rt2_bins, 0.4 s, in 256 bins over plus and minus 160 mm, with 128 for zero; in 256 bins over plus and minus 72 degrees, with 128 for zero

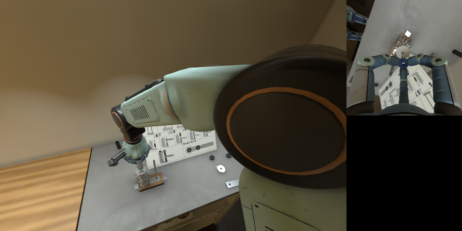R 378 227 1045, 0 5 -100, 99 10 0, 16, tips 0 -18 132, 13 6 132, -14 6 132. Base. Camera 54 184 1534, 74 -24 -63, -30 -95 0

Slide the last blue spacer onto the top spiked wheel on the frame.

0 128 128 112 128 128 128 253 128 128 128 128 128 128 128 128 128 128 128 128
